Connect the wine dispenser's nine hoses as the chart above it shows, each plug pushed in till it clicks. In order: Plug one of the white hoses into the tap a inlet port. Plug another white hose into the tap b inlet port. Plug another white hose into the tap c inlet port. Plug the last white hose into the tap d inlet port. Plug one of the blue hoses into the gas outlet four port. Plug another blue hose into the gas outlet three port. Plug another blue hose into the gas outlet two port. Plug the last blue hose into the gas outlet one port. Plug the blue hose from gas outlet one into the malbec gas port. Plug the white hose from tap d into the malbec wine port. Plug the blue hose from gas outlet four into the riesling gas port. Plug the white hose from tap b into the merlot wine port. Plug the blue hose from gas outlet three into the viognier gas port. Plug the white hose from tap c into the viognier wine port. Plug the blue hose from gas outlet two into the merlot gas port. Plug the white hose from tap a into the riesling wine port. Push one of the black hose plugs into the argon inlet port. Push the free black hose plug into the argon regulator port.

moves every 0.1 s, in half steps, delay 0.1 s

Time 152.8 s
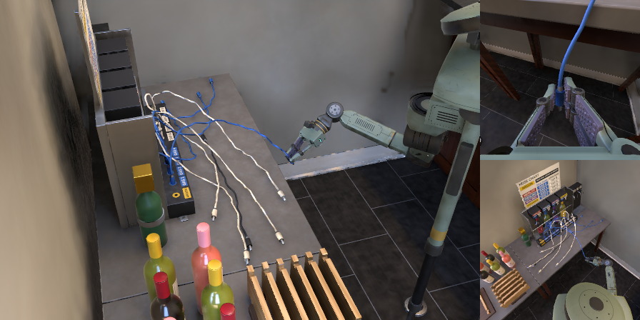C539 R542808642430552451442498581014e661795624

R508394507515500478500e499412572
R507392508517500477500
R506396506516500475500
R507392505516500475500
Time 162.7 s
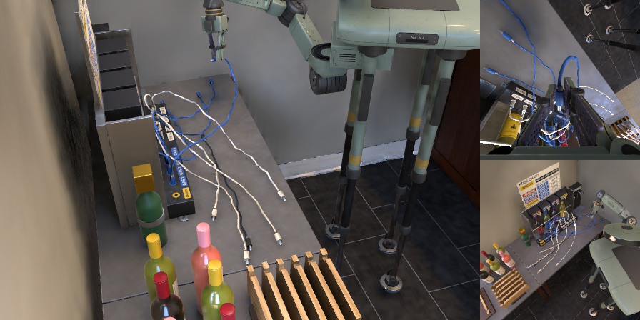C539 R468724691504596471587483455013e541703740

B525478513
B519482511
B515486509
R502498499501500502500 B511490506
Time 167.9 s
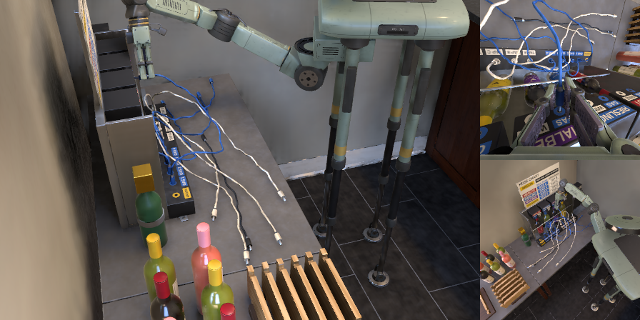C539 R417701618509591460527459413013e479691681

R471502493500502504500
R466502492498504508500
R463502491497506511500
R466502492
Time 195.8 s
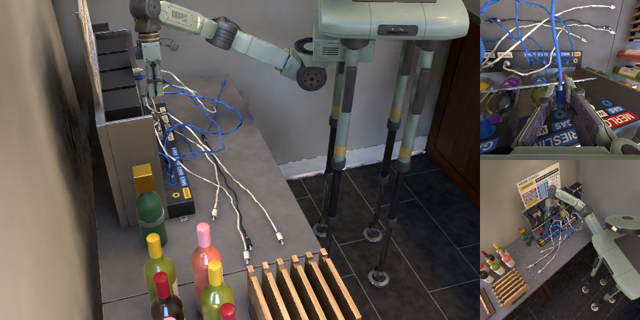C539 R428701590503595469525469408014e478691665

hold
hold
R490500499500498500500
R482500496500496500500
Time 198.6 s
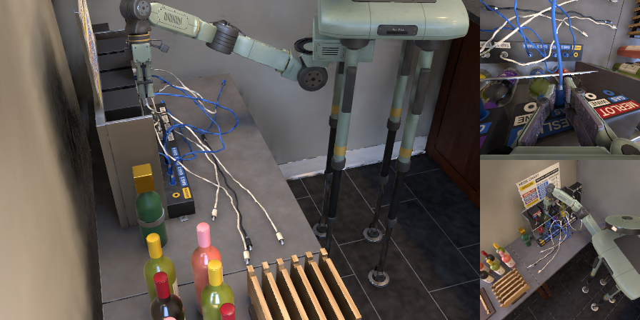C539 R421701588503595468527469409014e479690656

hold
hold
R506486506501500497500
R511466515
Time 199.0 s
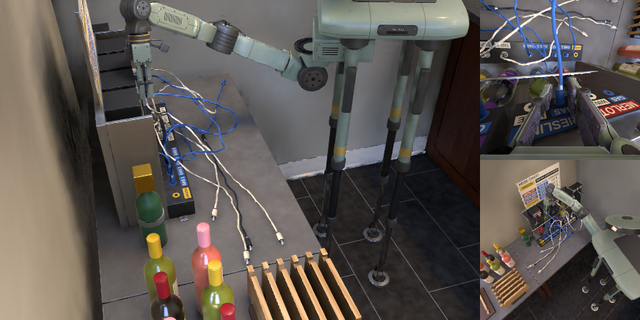C539 R421700588503595468527469409027e480690655

R532452521501496502500
R562450524501492506504
R581460521501486513500
R588474512498480522512e504492597
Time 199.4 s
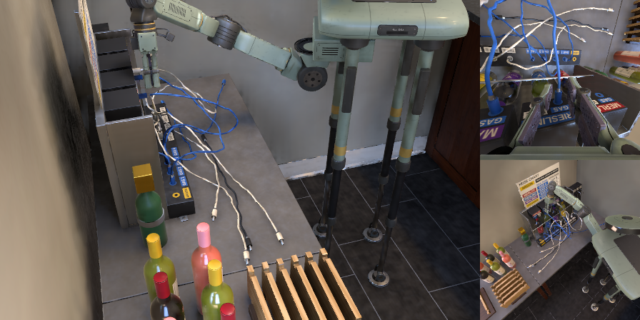C539 R428692591503595469530470410027e481687660

R586486497498478529500
R587494483499478531513
R585498463500476525500
R587502446503474521510e506488494
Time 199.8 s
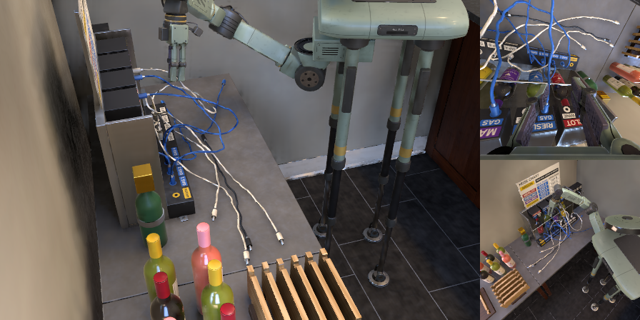C539 R446688591488594468548477415042e482685677

R587506434506472515500e507482468
R586510428509472508500e505484449
R579510425510474506500e503490432
R578510423510474506500e496506417
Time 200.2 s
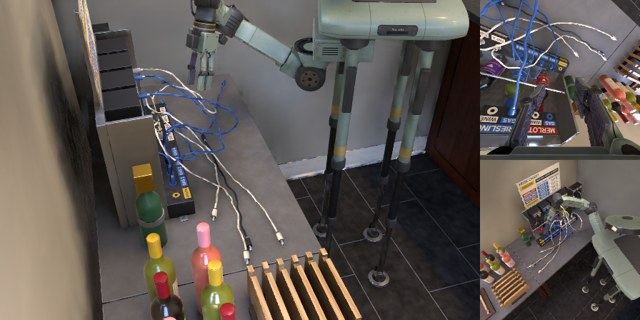C539 R465689578483594469566488426052e483682672

R580512422508472507500
R577512422508472507500
R578510423509474508500
R577512424509474508500
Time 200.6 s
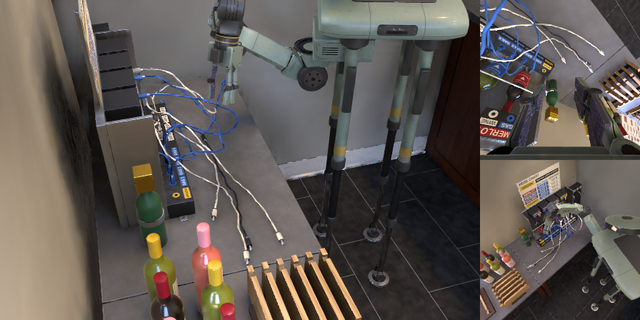C539 R482692562484595473580496440052e484682654

R575516425510474506500
R577520422510474506500e539494418
R574528424508474507500e539498423
R572538425509472508500e537506424
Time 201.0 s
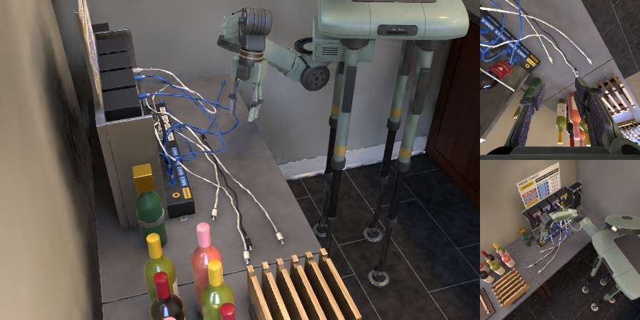C539 R498695545484596478590505456052e491680636

R561552429508474507500e531516429
R556564432508474507500
R546576439509474504500
R537588447511472499500
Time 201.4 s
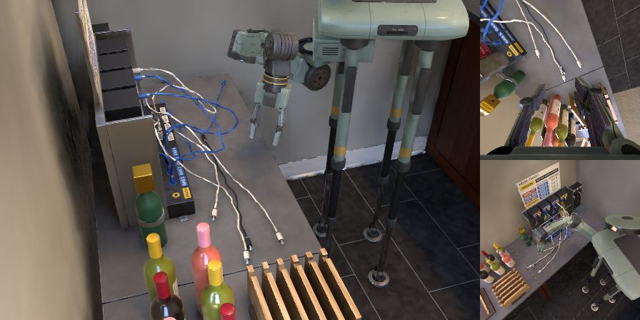C539 R513707528482597482597514478052e500686617

R524598457510472494500e500552459
R517604465510472490500e494554465
R512604472511474487500e490558471
R507606475513474486500e492558474
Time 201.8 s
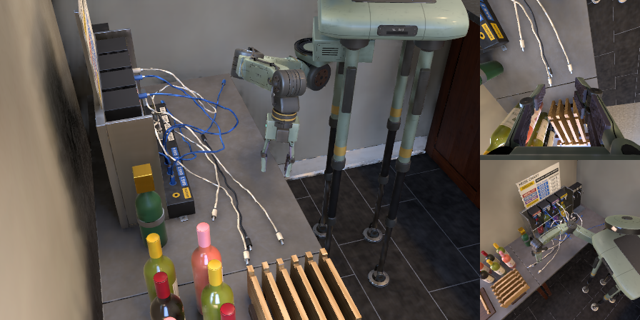C539 R518729519490599488600510499052e499697608

R506610478511472487500e494554478
R506610483507472489500e492556482
R503608489506474494500e490556487
R501602493503480498500e488552495
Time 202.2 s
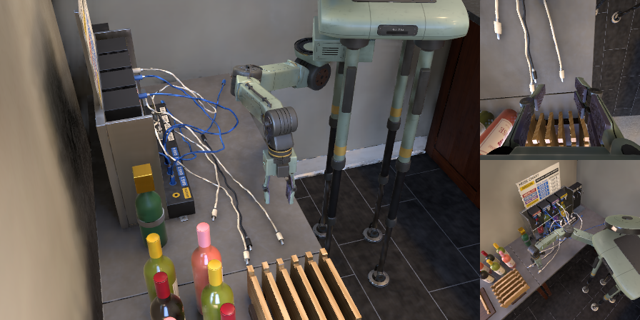C539 R520752515501600495598500520052e498709604

R502590496500488500500
R500570500
R500538500500498500500
R500516500
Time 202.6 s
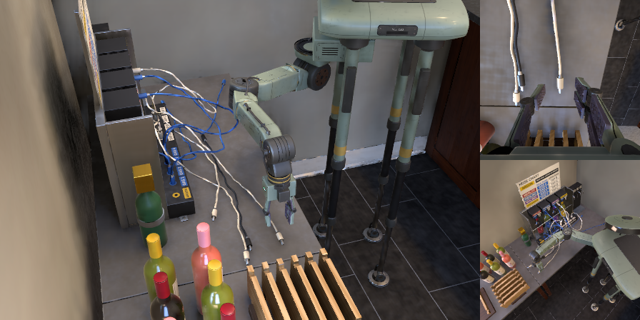C539 R520769515501600496596500527052e496717604

R500502500
hold
R500498500500500500469
R500506500
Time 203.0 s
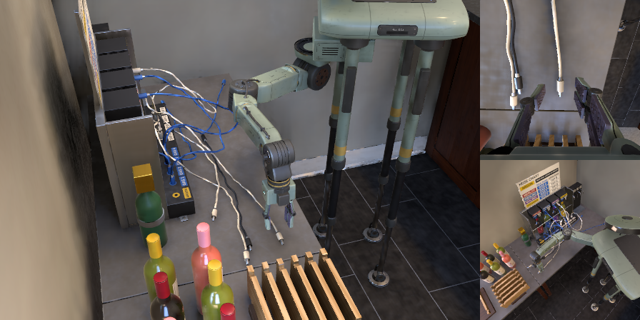C539 R520770515501600496596500528052e496718604

R500516500500502500500
R500526500
R501528502
R500528500
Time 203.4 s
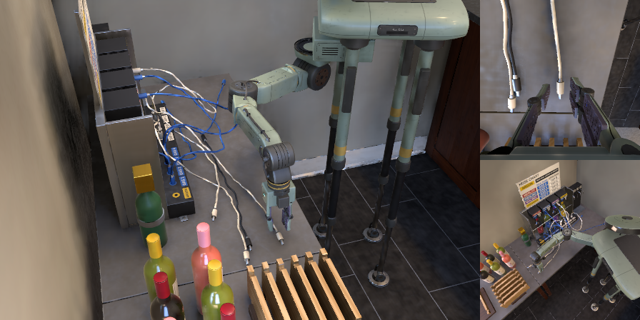C539 R520774514501600496596500527027e495720604

R498528501e497508502
R500528500
R500522500
R502516499
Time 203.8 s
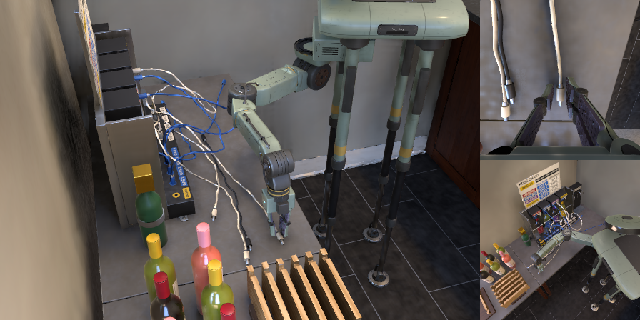C539 R520779515501600496596500527021e495722604

hold
hold
R500500500500500500479
hold
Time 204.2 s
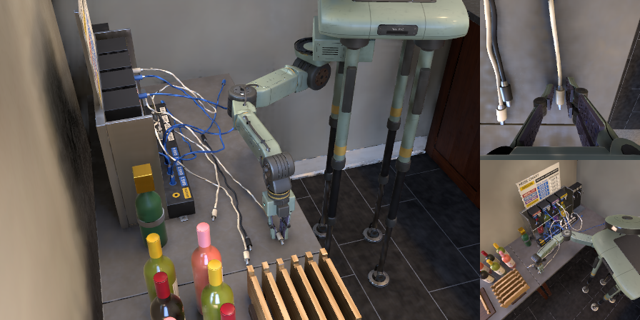C539 R520781514501600496596500527021e495723604

hold
hold
hold
hold
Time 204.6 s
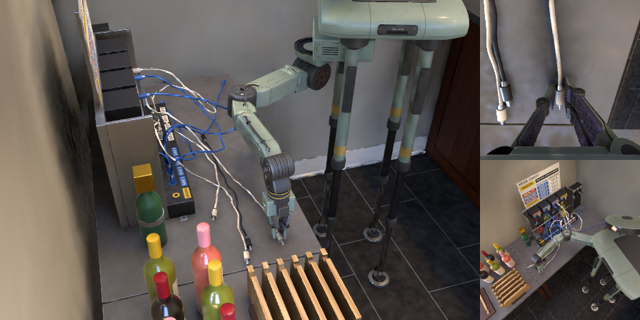C539 R520781514501600496596500527014e495723604

hold
hold
hold
hold
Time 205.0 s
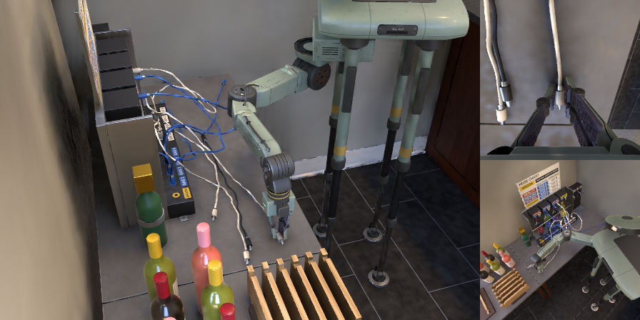C539 R520781514501600496596500527014e495723604

R499476503
R498448505500502500500
R496420509498512497500e497456511
R495404512496522493500
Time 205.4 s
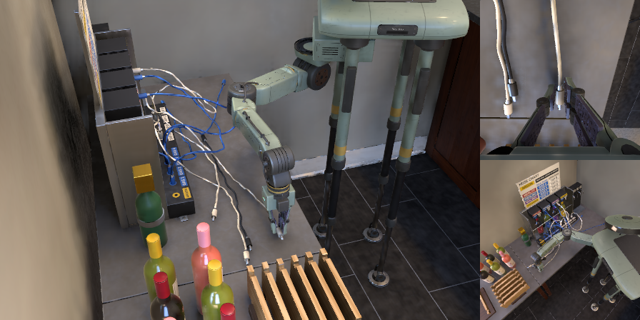C539 R520774515502600496597500526014e494721604

R494396517494528494500
R493394520495530496500
R491392524495532498500e493444529
R488398528492530502500e493438536
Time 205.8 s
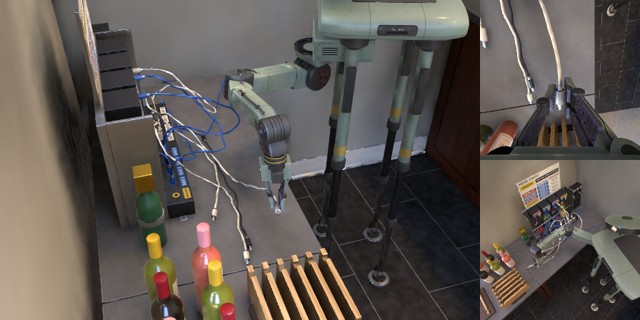C539 R518749520504599490600497502014e492707611

R485396534491530508500e492436543
R482400538489530509500e493440545
R479400540487530510500e495440551
R476404543487528510500e493456548
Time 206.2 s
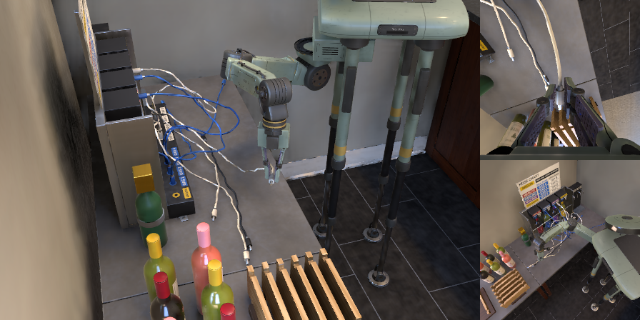C539 R515730526496598483598501483014e491697618

R477406548488526507500e490472543
R473406550486528503500
R468410553487528498500
R463416556488528495500
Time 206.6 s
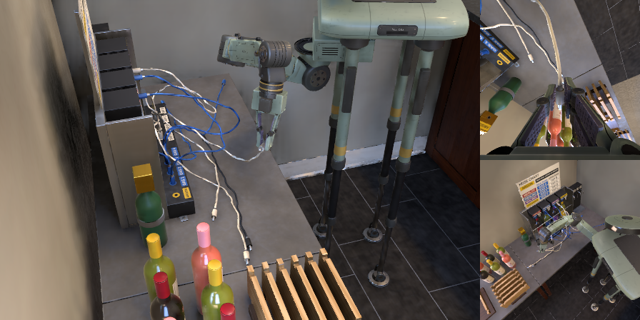C539 R509707538487596473592501461014e488687632

R454426561489528493500
R445434566488528491500e485480571
R437448568490528490500e482488574
R430464567490526490500e480500574
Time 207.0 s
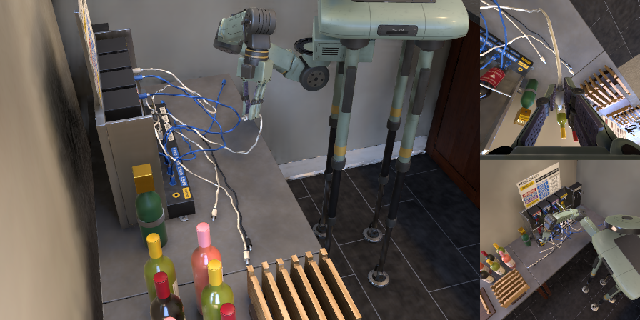C539 R497693552487594467582491443014e485683646

R422480570490528490500e475512578
R416494571490528490500e475522578
R412502568488528491500e475528578
R415508562490526490500e480530571
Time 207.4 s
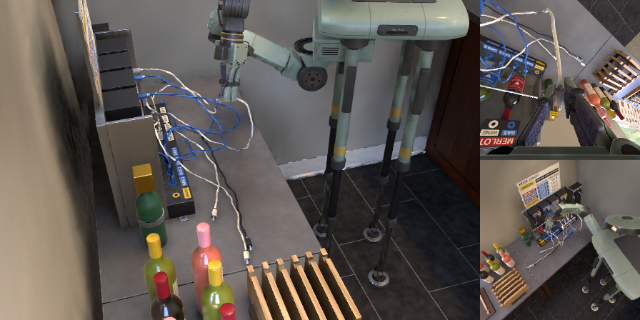C539 R482691565487592462569481430014e481686659

R415514557492526486500e483530560
R411516550493526483500e485532547
R414520535496526477500e491522528
R421522519499524473500e495512507
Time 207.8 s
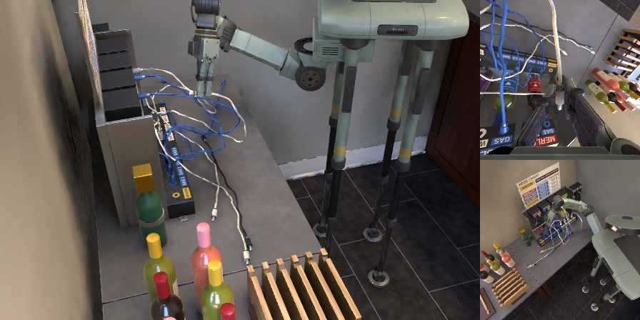C539 R463693577490590459552469420014e477693673

R425524501499522470500e496510484
R425526490500522472500
R417526480502518478500
R415520477501514486500
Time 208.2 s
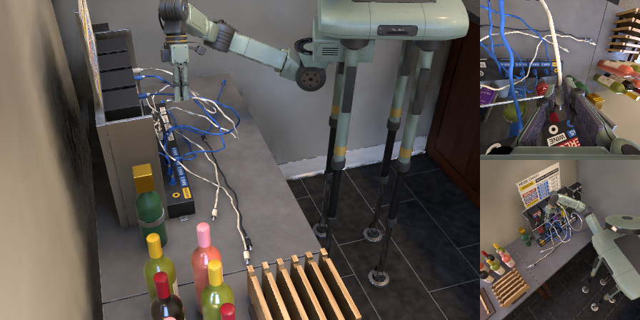C539 R447699577503591459530460413014e476696670

R428512479
R448504486
R474500491
R493498495
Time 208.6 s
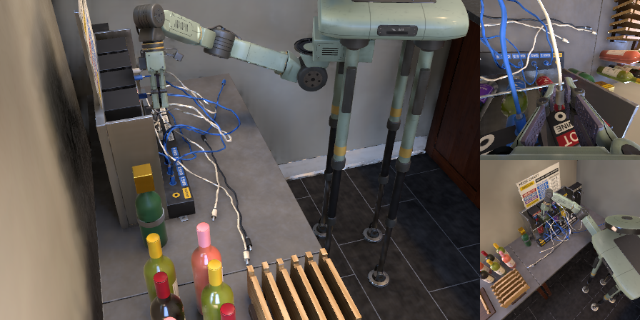C539 R433701573506591459524459412014e476696658

hold
R500498500500500500500
hold
hold
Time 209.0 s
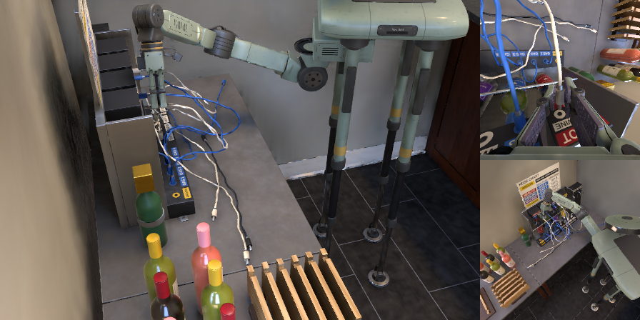C539 R433701573505591459525459412014e476696656

hold
hold
R492500498
R484500495502498499500
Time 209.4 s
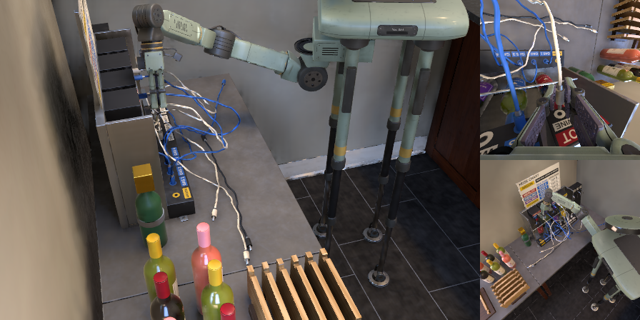C539 R432701573505591459525459412014e477695656

R478500494
R477500492500500500500
R475500493
R472500491499500503500
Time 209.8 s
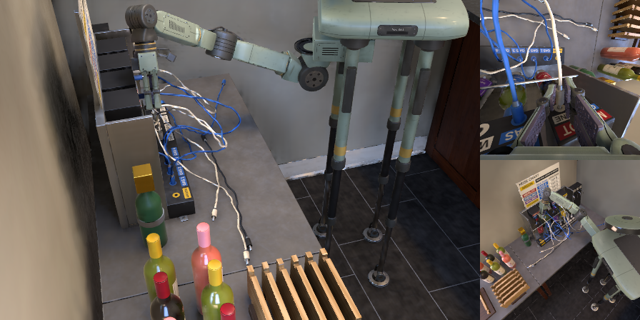C539 R428701572507591460525460412014e478694650

R465500490498502508500
R459500489495506512500
R462502489495506512500
R470500492
